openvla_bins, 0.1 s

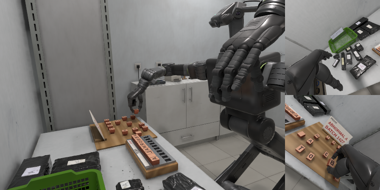R -40 89 1111, 5 98 21, -89 14 -44, 13, tips 15 27 124, 15 65 125, 6 43 71, -10 40 63, -21 39 58. L 190 -11 372, 5 98 21, 92 -13 36, 96, tips 15 12 123, 21 -106 124, 4 -106 125, -13 -107 122, -28 -104 102. Base. Camera 415, -5 -98 -21

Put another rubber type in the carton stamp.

131 131 112 128 130 129 0 128 128 128 128 128 128 128 128 128 128 128 128 128 128 128 128 128 128 128 128 128 255 128 128 128 128 128 128 128 128 128 128 128 128 128 128 128 128 128 128
